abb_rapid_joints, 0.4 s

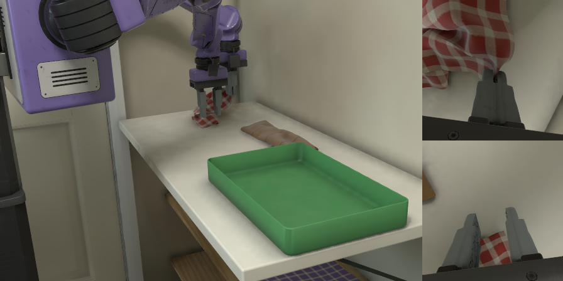R joints 106 -18 49 63 -32 -70 2, 480 128 61, 0 0 -100, -99 14 0, 33. L joints 113 21 32 69 -27 -68 -56, 614 240 82, 0 0 -100, 99 -14 0, 3. Torso joints 753. Base. Camera -156 -1108 426, 43 85 -31, 88 -47 -5
T_ROB_R: MoveAbsJ [105.6,-18.5,49.2,63.0,-31.8,-70.2,2.3], vmax, fine, tool0;
T_ROB_R: g_MoveTo 32.6;
T_ROB_L: MoveAbsJ [112.8,21.1,31.9,69.2,-27.5,-67.5,-56.2], vmax, fine, tool0;
T_ROB_L: g_MoveTo 2.7;
Set_torso [752.9];
Set_base [0.0,0.0,0.0];

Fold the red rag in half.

T_ROB_R: MoveAbsJ [98.3,-20.1,52.5,55.8,-37.6,-66.0,-0.1], vmax, fine, tool0;
T_ROB_L: MoveAbsJ [112.9,21.1,31.9,69.2,-27.4,-67.7,-56.1], vmax, fine, tool0;
T_ROB_L: g_MoveTo 0.5;
Set_torso [751.5];
Set_base [0.1,0.0,0.0];
